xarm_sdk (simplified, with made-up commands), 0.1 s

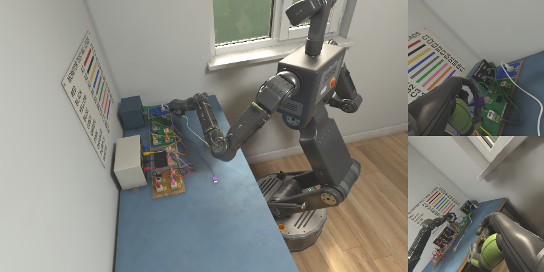R 278 -83 130, 0 100 -9, 100 0 -1, 9, tips 18 30 106, 18 64 108, 7 44 74, -10 40 66, -21 39 60. L 562 361 128, 40 21 -89, -88 -18 -44, 6, tips 19 -32 107, 24 -61 109, 6 -45 62, -10 -43 56, -22 -42 51. Base. Camera -363 1008 898, 56 -52 -65, -73 -68 -9
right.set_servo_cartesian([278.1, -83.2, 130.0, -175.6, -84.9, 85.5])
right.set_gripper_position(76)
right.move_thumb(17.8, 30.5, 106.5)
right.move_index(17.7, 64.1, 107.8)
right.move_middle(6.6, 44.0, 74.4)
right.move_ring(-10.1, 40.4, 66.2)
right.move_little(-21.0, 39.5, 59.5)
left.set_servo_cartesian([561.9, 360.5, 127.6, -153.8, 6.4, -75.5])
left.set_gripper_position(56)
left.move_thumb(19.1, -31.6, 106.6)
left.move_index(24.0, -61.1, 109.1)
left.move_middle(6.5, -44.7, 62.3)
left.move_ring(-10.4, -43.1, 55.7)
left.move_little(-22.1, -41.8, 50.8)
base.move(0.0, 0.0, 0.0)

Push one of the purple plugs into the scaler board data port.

right.set_servo_cartesian([278.1, -83.2, 130.0, -175.8, -85.0, 85.6])
right.set_gripper_position(77)
right.move_index(17.8, 64.2, 108.2)
right.move_middle(6.6, 44.1, 74.5)
right.move_ring(-9.9, 40.3, 66.2)
right.move_little(-21.2, 39.5, 59.3)
left.set_servo_cartesian([572.0, 370.5, 119.2, -153.5, 18.5, -84.7])
left.set_gripper_position(0)
left.move_thumb(21.9, -46.6, 97.8)
left.move_index(20.8, -45.8, 99.3)
left.move_middle(6.5, -44.7, 62.2)
left.move_ring(-10.6, -43.4, 55.5)
left.move_little(-21.6, -41.8, 50.7)
base.move(-0.1, -0.1, 0.0)
